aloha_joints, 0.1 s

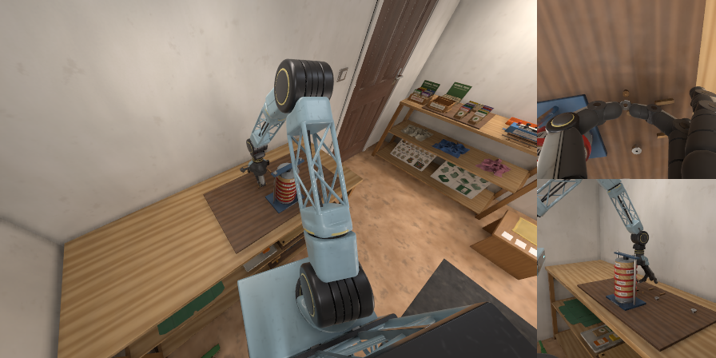R joints 7 44 12 105 -15 33 10, 717 25 67, 1 0 -100, 100 8 1, 10, tips 0 -19 158, 30 108 170, 0 14 160, -30 108 170. Torso joints 515. Head -17 48. Camera 16 180 885, 64 -20 -74, -29 -96 0
[0.115, 0.762, 0.202, 1.825, -0.260, 0.573, 0.168, 0.06, 0.000, -0.019, 0.158, 0.030, 0.108, 0.170, 0.000, 0.014, 0.160, -0.030, 0.108, 0.170, 0.515, -0.297, 0.838]

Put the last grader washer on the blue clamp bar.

[0.145, 0.685, 0.242, 1.823, -0.250, 0.660, 0.159, 0.00, 0.000, -0.015, 0.156, 0.030, 0.100, 0.174, 0.000, 0.007, 0.156, -0.030, 0.104, 0.173, 0.515, -0.298, 0.838]
